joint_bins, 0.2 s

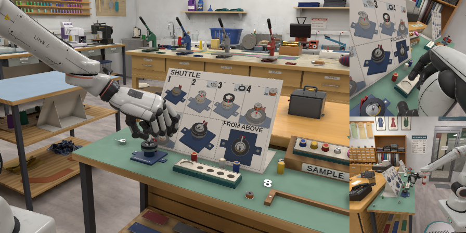R joints 15 -13 139 -84 44 112, 488 -247 101, 32 -16 -93, 16 -96 22, 35, tips 21 27 164, 21 106 165, 9 62 105, -14 58 93, -31 56 83. Torso joints 424. Camera -317 -595 447, 89 33 -31, 35 -94 2

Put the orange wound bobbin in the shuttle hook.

129 128 134 107 141 163 67 128 128 128 128 128 128 128 128 128 128 128 128 128 128 129 128
